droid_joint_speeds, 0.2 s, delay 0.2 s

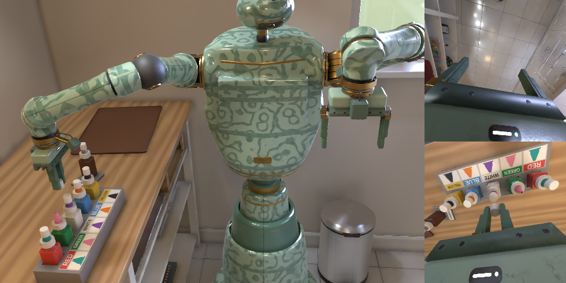R joints 119 4 112 74 -93 -90 48, 473 -543 1074, 0 0 -100, 100 0 0, 20. L joints 131 29 -108 71 162 -124 83, 534 207 1240, 0 0 -100, 0 100 0, 110. Torso joints 351. Base. Camera 1427 38 1746, -86 -14 -49, -12 99 -6

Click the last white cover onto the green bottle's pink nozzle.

[-0.21, 0.16, 0.10, -0.62, 0.03, -0.13, 0.45, 1.00, 0.01, -0.01, 0.00, -0.02, 0.02, -0.02, 0.00, 0.00, -0.008, 0.000, 0.000, 0.00]
